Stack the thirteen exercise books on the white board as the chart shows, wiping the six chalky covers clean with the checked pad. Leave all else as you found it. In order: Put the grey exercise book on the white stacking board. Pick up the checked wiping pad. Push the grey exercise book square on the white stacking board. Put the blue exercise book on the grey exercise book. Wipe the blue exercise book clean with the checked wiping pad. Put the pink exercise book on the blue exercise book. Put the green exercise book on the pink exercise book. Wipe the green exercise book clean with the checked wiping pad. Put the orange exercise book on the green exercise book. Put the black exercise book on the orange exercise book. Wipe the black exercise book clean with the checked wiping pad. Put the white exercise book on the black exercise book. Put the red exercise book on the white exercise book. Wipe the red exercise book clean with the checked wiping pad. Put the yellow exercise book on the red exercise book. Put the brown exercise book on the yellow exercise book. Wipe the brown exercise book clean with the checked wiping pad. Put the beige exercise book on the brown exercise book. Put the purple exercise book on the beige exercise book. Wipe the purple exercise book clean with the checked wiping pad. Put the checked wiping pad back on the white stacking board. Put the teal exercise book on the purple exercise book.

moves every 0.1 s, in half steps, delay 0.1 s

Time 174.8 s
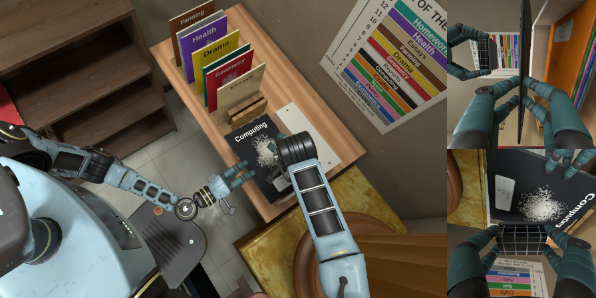C572 R554676303523594526425500566067t519458632i519541632m481541632r481458632e547605211 L527701298583500556500600500000t519508629i519492630m481491631r481507630e412692295

Ri498470494m499469494r499531494
Ri498470494m499469494r499531494
Ri498470494m499469494r499531494
Ri498470494m499469494r499531494
Ri498470494m499469494r499531494
Ri498470494m499469494r499531494 L501504498
Ri498470494m499469494r499531494
Ri498470494m499469494r499531494
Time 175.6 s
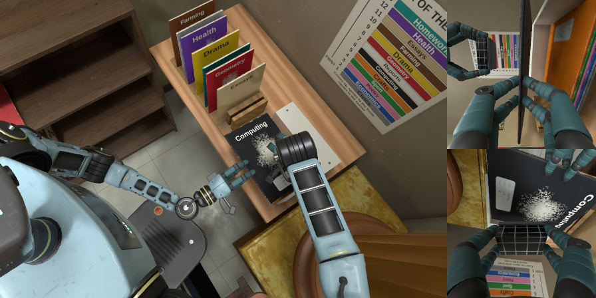C572 R554676303523594526425500566067t519458632i519541632m481541632r481458632e547605211 L527701299583500556500600500000t519508629i519492630m481491631r481507630e412692296

Ri498470494m499469494r499531494
Ri498470494m499469494r499531494
Ri498470494m499469494r499531494
Ri498470494m499469494r499531494
Ri498470494m499469494r499531494 L499500497501500498500e505494525
Ri498470494m499469494r499531494 L499500496t500484492i500532477m500533477r500470480e517486547
Ri498470494m499469494r499531494 Le531474568
Ri498470494m499469494r499531494 Le541464578
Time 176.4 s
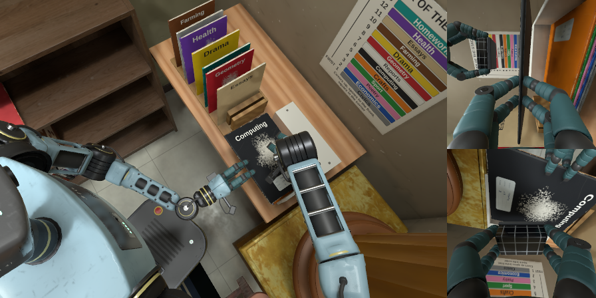C572 R554676303523594526425500566067t519458632i519541632m481541632r481458632e547605211 L527701299583499556501600500000t519508629i519492630m481491631r481507630e413692298

Ri498470494m499469494r499531494 L501504498e544458574
Ri498470494m499469494r499531494 L503514499e534468552
Ri498470494m499469494r499531494 L504528499499500502500
Ri498470494m499469494r499531494 L511552497499500504500
Ri498470494m499469494r499531494 L514572494496500505500
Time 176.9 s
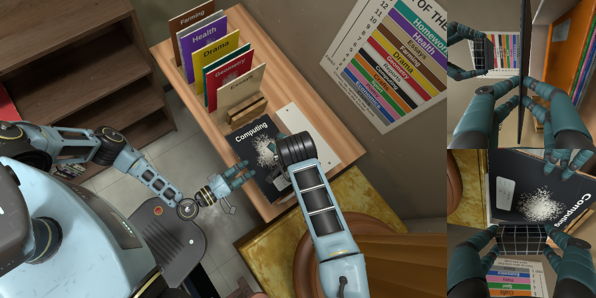C572 R554676303523594526425500566067t519458632i519541632m481541632r481458632e547605211 L527704299583500556500600500000t519508629i519492630m481491631r481507630e421686308

Ri498470494m499469494r499531494 L516580495496500505500
Ri498470494m499469494r499531494 L514580496496500507500
Ri498470494m499469494r499531494 L509574497496500507500
Ri498470494m499469494r499531494 L508566496496502507500
Ri498470494m499469494r499531494 L504554495e515492492
